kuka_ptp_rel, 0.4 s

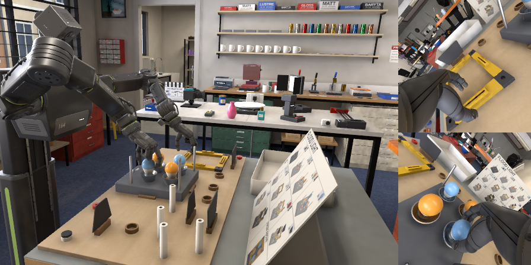R joints 121 26 -129 126 59 -61 109, 465 -73 107, -1 -1 -100, 100 0 -1, 45, tips 12 10 104, 20 68 105, 4 68 106, -8 35 49, -18 34 44. L joints 104 65 -122 122 47 -53 74, 499 254 58, 0 0 -100, -100 2 0, 50, tips 12 -8 104, 20 -70 105, 5 -70 105, -8 -34 56, -18 -32 50. Torso joints 735. Base. Camera 859 -964 476, -23 94 -26, 97 25 3

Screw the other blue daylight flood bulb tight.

R: PTP_REL {A1 -4.30, A2 10.88, A3 2.57, A4 -6.32, A5 20.60, A6 22.94, A7 -63.28}
R: GRIP(45.6)
R: SET_middle({middle_x 1.0, middle_y 0.4, middle_z 0.0})
R: SET_ring({ring_x 0.1, ring_y -0.4, ring_z 2.4})
R: SET_little({little_x 0.5, little_y -0.5, little_z 1.5})
L: PTP_REL {A1 0.06, A2 0.03, A3 0.00, A4 -0.03, A5 0.11, A6 0.03, A7 -0.10}
L: GRIP(49.5)
